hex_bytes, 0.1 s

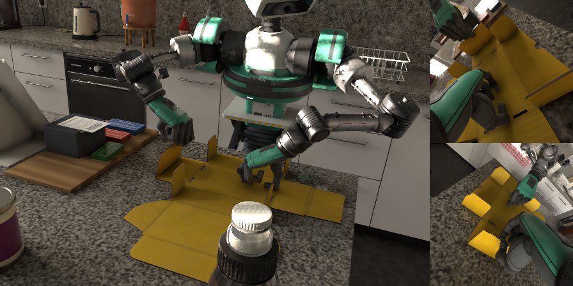R -77 418 916, -1 100 -1, 93 0 -37, 0, tips 16 38 98, 20 50 107, 6 44 71, -10 40 63, -21 39 57. L 133 479 828, -1 100 -2, 93 0 -36, 13, tips 16 -28 104, 18 -68 105, 6 -44 69, -10 -40 62, -21 -39 56. Base. Camera 474, 2 40 92, 100 -5 0

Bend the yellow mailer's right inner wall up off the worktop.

8038417CD7D7809801FFF8068207F68087E77F18008008008008008008048007F2800800800800800800D588008008008007F38008008008008008008007FF80080F800800800
